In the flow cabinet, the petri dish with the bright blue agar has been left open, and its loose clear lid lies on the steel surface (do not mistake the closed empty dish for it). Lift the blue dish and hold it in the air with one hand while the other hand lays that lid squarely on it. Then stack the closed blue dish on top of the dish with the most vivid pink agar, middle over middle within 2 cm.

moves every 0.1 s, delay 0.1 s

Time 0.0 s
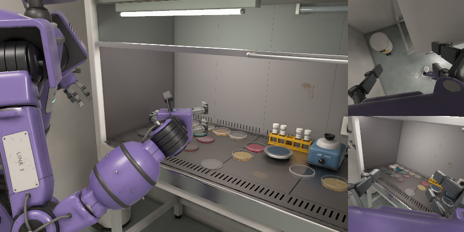C517 R505567470512507599599497488128e428606387 L380598618539590518568485428128e311557537

hold
L497501497499501499500
L493503493499503497500
L486507486497506494500
L479511479495509492500
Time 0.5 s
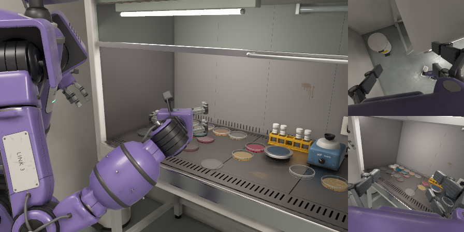C517 R505567470512507599599498488128e428606387 L377599614544588514564480426128e310558532

L473513474494510490500
L471514471494511489500
L473512470494512488500
L477509471494513488500e502506486
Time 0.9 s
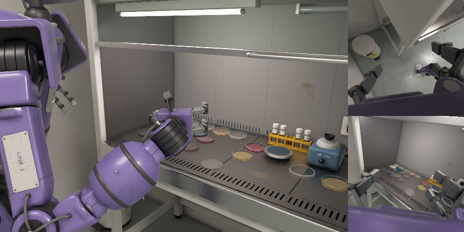C517 R505567470512507599599497488128e428606387 L366605602560580499546464419128e310560521

L486503473493512488500e503507492
L498495474493512488500
L507487476493512488500
L514482477493512487500
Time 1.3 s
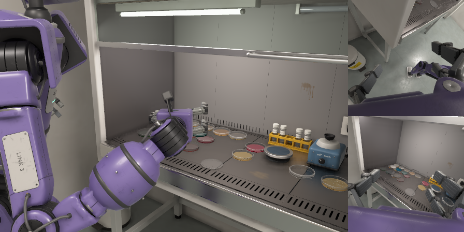C517 R505567470512507599599497488128e428606387 L364603590572566480522451416128e311562518

L517480477493511487500
L517479477493511487500
L517479477493512487500
L517480477493512487500
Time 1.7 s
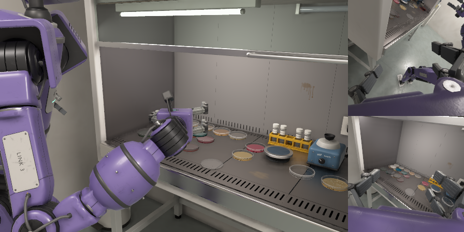C517 R505567470512507599599497488128e428606387 L371594580579548462497441419128e312563520

L516480477493511487500e498496504
L516479477493511487500e497494505
L515479477494511487500e501501505
L516480478494511486500e502503505
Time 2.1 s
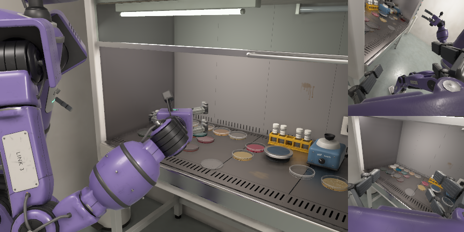C517 R505567470512507599599497488128e428606387 L379585570579529445472437428128e311563522

L515481479494510487500e499496508
L512483481494509489500e499496508
L508488488496506493500
L504495495498503497500
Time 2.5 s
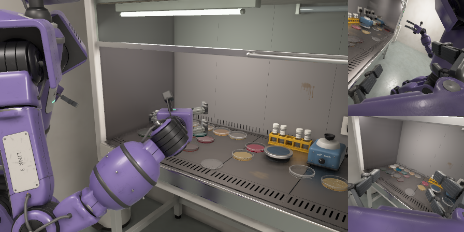C517 R505567470512507599599497488128e428606387 L384578563574512434453438437128e311562524

hold
hold
hold
R500504500e499500494 L500503500
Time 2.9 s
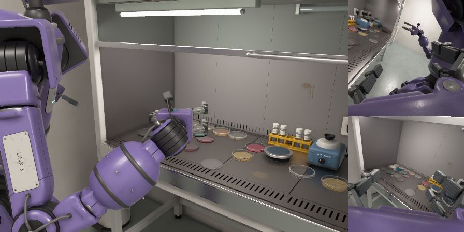C517 R505567470512507599599497488128e428606387 L384578563573511433452438438128e311562525

R500513500500500501500e500503484 L500509500500500501500e503505499
R500522499500500502500e501510478 L499517500e505509498
R500526499e501515478 L499523500500500501500e506514498
R500525500e502516481 L500525500e507517498
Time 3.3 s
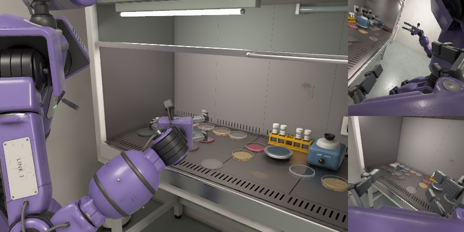C517 R505577470512508599599500488128e428610379 L384585563573512433453437438128e313566524

R500522501e503516484 L500523500e506518498
R500519500e504516487 L500521500e505517498
R500517500e504516489 L500520500500500499500e504516499
R499516500500500499500e504515489 L501519500e504517499
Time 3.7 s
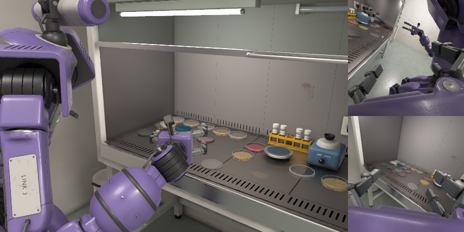C517 R505586470512507599599499488128e430617373 L384595563573512433453437438128e316574524

R500516500e504514488 L501518500e504517499
R500511500500500499500e507512487 L500515500500500499500e503516499
R500504500e507505488 L500508500e502510499
Re503500493
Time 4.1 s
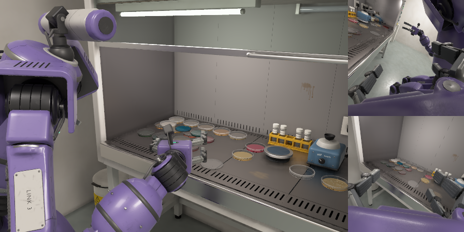C517 R505590470512508599599498488128e433621368 L384601563573511433452438438128e317581524

hold
hold
R500501500
hold
R500495500500500499500e500493497 L501497500e500499499
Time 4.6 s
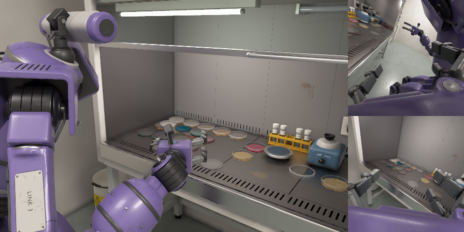C517 R505590470512507599599498488128e433621367 L384600563573511433452438438128e317580524

R500486500e501482493 L501489500501500499500e500494499
R500478500500500499500e502473492 L500481500e498488499
R500475500e502469492 L500476500e497484500
R500474500e502468493 L500475500e496483500
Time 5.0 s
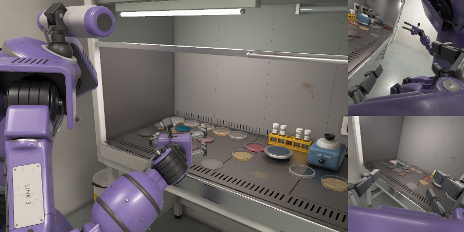C517 R505582470513507599599496488128e434611364 L384594563574511433452439437128e316576523

R500478500e500470494 L500477500e496484500
R500486500e496474497 L500483500e497486501
R500497500500500501500e494481499 L499491500e498491501
Re496491499 L499498500499500501500
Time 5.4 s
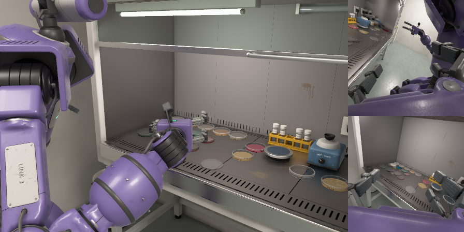C517 R505574470513507599599496488128e433599363 L385585563573511433452439437128e315570524

R500503500500500501500
hold
hold
L507497497498499499500e498495501
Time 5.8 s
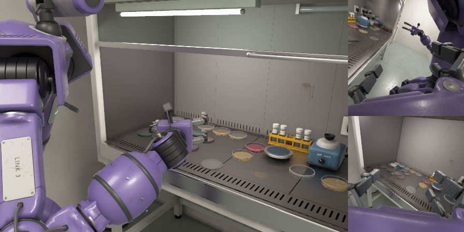C517 R505575470512507599599498488128e433599362 L384585563573511433453438438128e315570524

L515495493495498498500e495490499
L527492486491497497500e498497494
L536488481487496496500
L543486479485495495500
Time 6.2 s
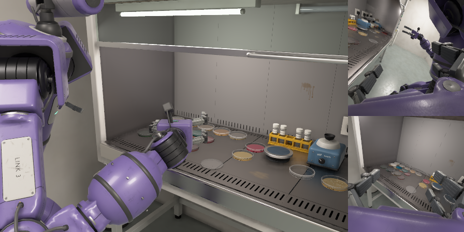C517 R505575470512507599599498488128e433599362 L393583558576502435452433443128e314569521

L546485478483494494500
L546485477483494494500
L546485477483494494500
L546485479484494494500
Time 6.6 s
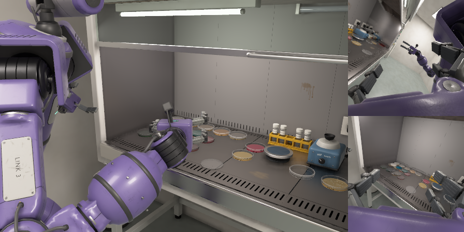C517 R505575470512507599599497488128e433599362 L413576549580480443450425456128e319578513

L546486482485493495500
L545491493487491497500
L545497505490488498500
R500500500 L544502519494485500500
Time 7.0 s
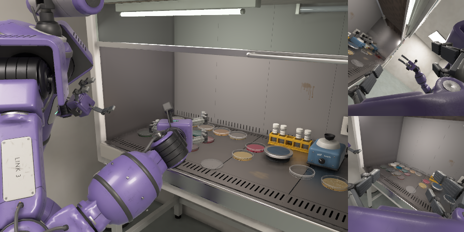C517 R505575470512507599599497488128e433599362 L433571545583463458449421467128e327588507

L543506529496482502500
L542508535497481502500
L541509536498480502500
L542509536498480503500
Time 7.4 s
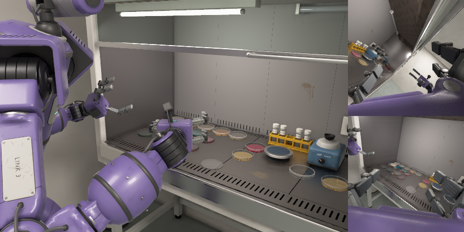C517 R505575470512507599599497488128e433599362 L452574557591462483459418460128e337599509

L542509535497480503500
L542509535497481503500
L541509535497481503500
L541508535497480503500
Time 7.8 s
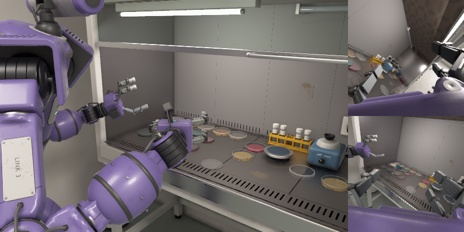C517 R505575470512507599599497488128e433599362 L470577573593466510474415454128e349608514

L541508536498480503500
L541509536498481503500
L541509535497481503500
L541509535497480503500
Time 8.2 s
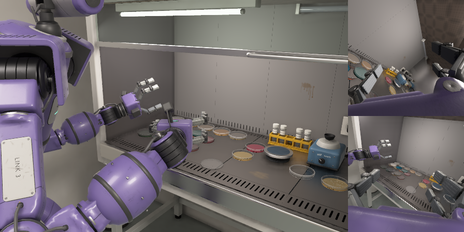C517 R505575470512507599599497488128e433599362 L487581589588469536490413452128e364616524

L541509535497480503500
L542509535497481503500
L541509535497481503500
L541509534497481503500
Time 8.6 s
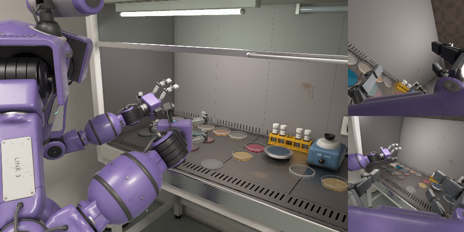C517 R505575470513507599599497488128e433599362 L505584604575474561506411455128e387621534

L540508534498481503500
L537507531498483503500
L531507525498486502500
L517504515498492501500
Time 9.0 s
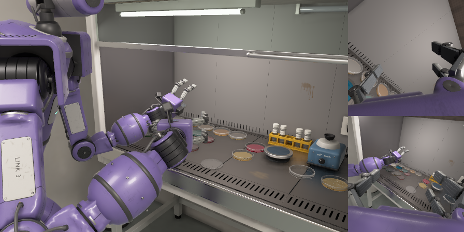C517 R505575470513507599599498488128e433599362 L521587618558479579520410461128e414622533

L505502505499497501500
hold
hold
L501502501498498502500
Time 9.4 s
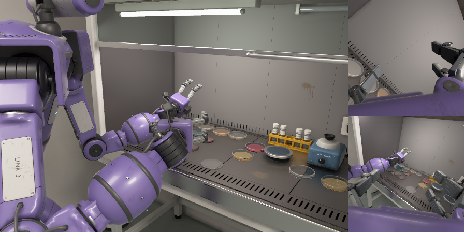C517 R505575470512507599599497488128e433599362 L523588620554480582522410463128e417621533

L500505501496496503496
L500507500494493505500
L499510500492490508493
L500512500490489510500
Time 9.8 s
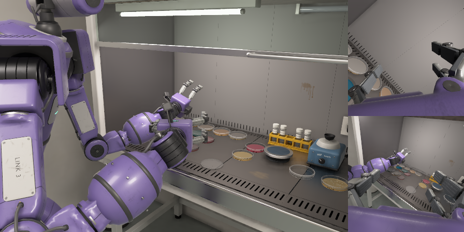C517 R505575470512507599599497488128e433599362 L523590621548489587530409471127e422621530

L500514500489489510494
L500514500489488510500
L499514500489488510500
L499513499489488510500
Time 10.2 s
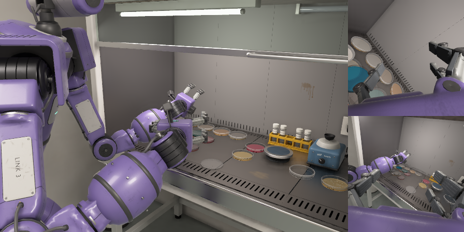C517 R505575470512507599599497488128e433599362 L523597621533510594547412493119e434618525

L499513499489488510496
L499513500489488510500
L499513500489488510497
L499513499489488510500
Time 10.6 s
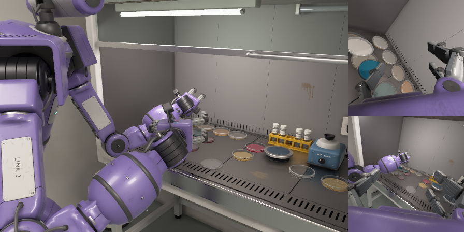C517 R505575470512507599599497488128e433599362 L522602621513529595559421517113e447612523

L499513499489488510500
L499513499489488510500
L499512499489488510496
L499513499489488510500
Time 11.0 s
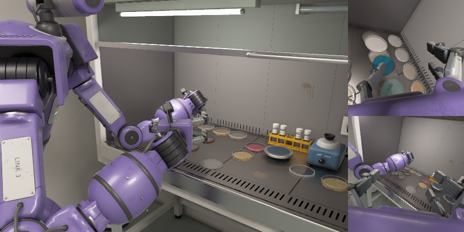C517 R505575470512507599599497488128e433599362 L522608620491545589564435540110e460604525

L500513500489488509497
L500513500489488509500
L499512499489488510500
L499512498489489510500
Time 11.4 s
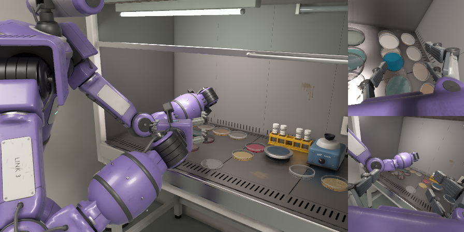C517 R505575470513507599599497488128e433599362 L522614620468556576563452561105e472592531

L499512499489489509500
L499511499490490508500
L500509499491491507497
L500506499495495504497
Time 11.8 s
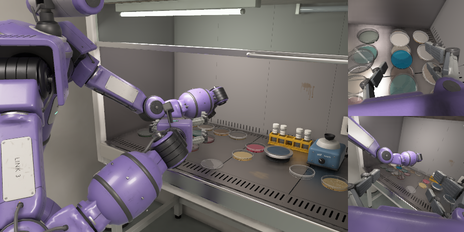C517 R505575470513507599599497488128e433599362 L521619619448561560557471577105e481577542

L500502500498499501500
hold
hold
hold
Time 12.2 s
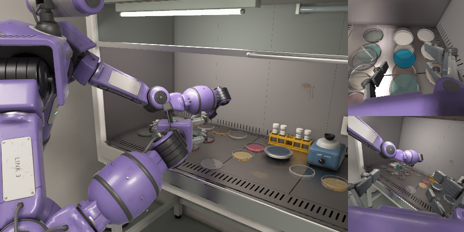C517 R505575470512507599599497488128e433599362 L521620619445562557555475580102e481575543

L498505502
L495509504
L493516506500500500497
L492520508500500500497
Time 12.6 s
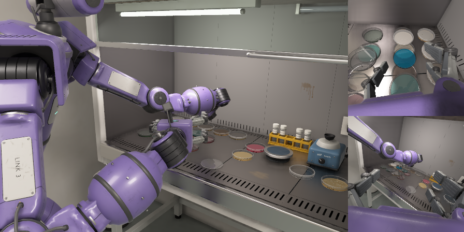C517 R505575470512507599599497488128e433599362 L520623620445561557555475580102e480577544

L492522508
L493521507
L495517505500500500497
L498511502
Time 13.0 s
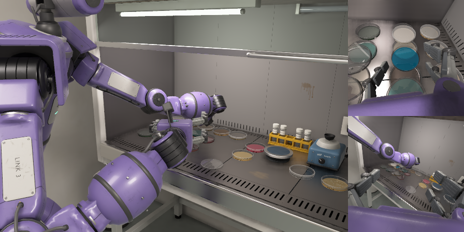C517 R505575470512507599599497488128e433599362 L516632623445561557555475580099e478578547

L500506500
hold
L500500500
hold
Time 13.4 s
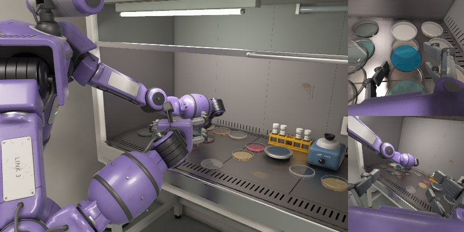C517 R505575470512507599599497488128e433599362 L516634624445561557555475580099e478577548

hold
L500500500500500500472
hold
hold
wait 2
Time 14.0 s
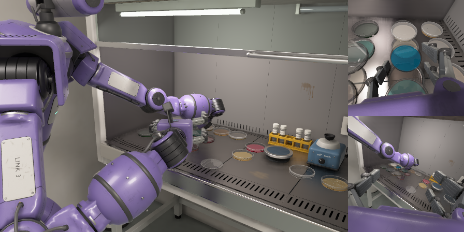C517 R505575470512507599599497488128e433599362 L516634624445561557555475580077e478577548

hold
hold
L500500500500500500493
R502503502499500500500 L500498500500500500504
R505508506496500500500 L500493500
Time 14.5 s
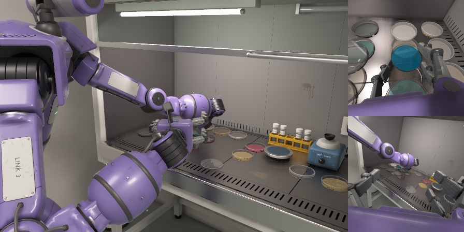C517 R505575470512507599599497488128e433599362 L516634624445561557555475580076e478578548

R511515512492499501500 L500487501499501500500
R517525519487499501500 L500480501500502500500
R521532524484499501500 L500478500500504500500e496513483
R523534526482500501500 L499480499500508500500
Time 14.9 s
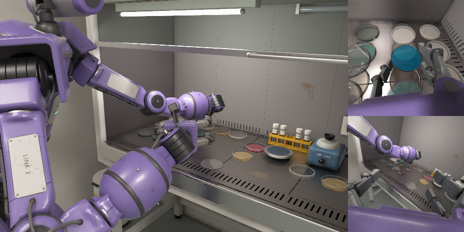C517 R511584477511522597599496490128e446595363 L516627624447562558557475578076e477582543

R524535527481500501500 L498483498501512501500
R524536527480499501500 L498486497501516501500
R524536527480499501500 L499489497501517501500
R524535527481500501500 L499489497501518500500
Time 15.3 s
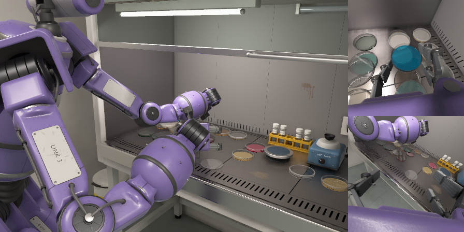C517 R521599489509547588600495493128e466590373 L515620623460562567572476565076e470594533

R522532527481500501495 L498489496500518500500
R518526526480500501500 L497489496500518501500
R514519526480500502492 L498489497501517501500
R511514525481500502500 L499490497501517500500
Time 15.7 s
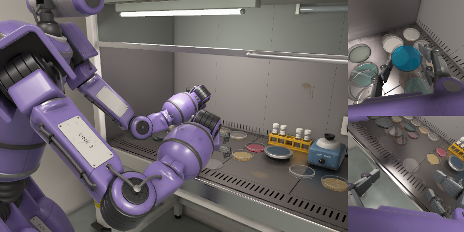C517 R529612501507570571600495495128e483584389 L515615621480562576587476543076e461603526

R509511525481500502489 L499490497500518500500
R508509524481500502500 L498489497500518500500
R508508525481500502497 L498489496500517500500e483511493
R508509525481500502500 L498490496500517500500
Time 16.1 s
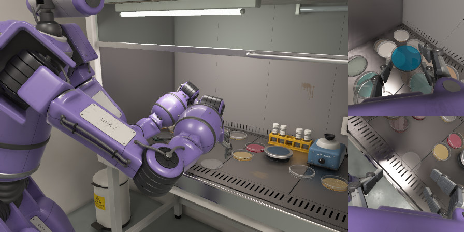C517 R533617512505587548600497497116e495576410 L514610619501562578595475518076e453609523

R509509525481499502496 L498490497500517500500
R508509524481499502500 L498490497500518500500
R508509524482500501500 L498489497500518500500
R508510524483500501500 L498489496500518500500
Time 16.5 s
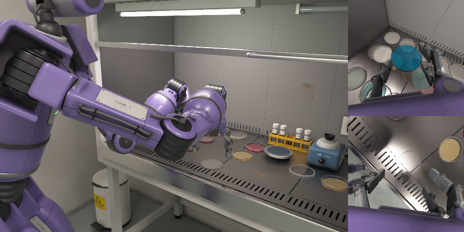C517 R537621523501598521600499498110e500566436 L513606618522562575597475492076e446613524

R506513520485500501500 L499490496500518500500
R504518515489500501500 L499489497500517500500
R503522508493500500497 L498489496500516499500e480506523
R502524503497500499497 L498490496500515499500e476506530
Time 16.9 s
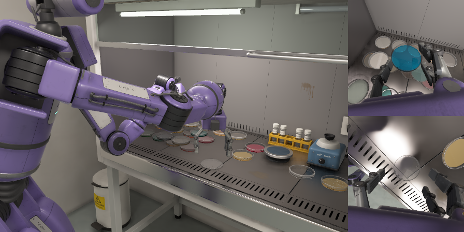C517 R539628531499600501600501498110e496560458 L513601616541562567591475466076e438616531

R501519500 L499494497500511500500e481504525
R500509500
L500499500500501500500
L500500500
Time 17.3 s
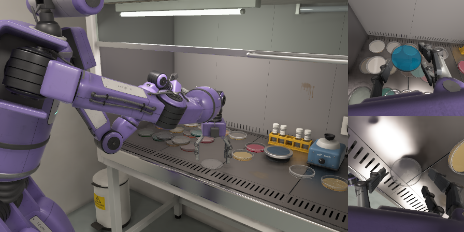C517 R539634531500600500600500498107e495561460 L513599615550562561586475455076e433617537

R500501500
hold
hold
R499501500
R499503500501500500496
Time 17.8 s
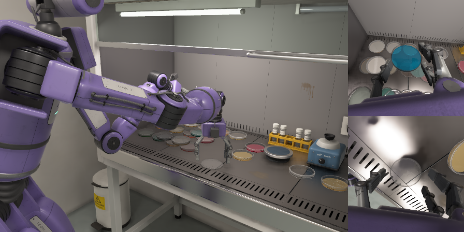C517 R539634531500600500600500498107e495562460 L513599615550561561586475455076e433617537

R499505500
R499507500
R499507500
R499507500
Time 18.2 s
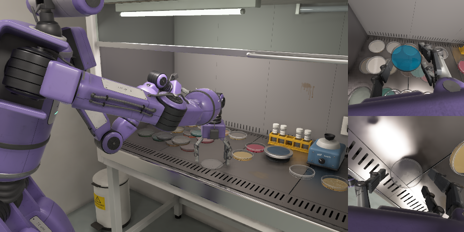C517 R539636531500600501600500498103e495563459 L513599615550561561586475455076e433617537

R499504500
hold
hold
R500501500
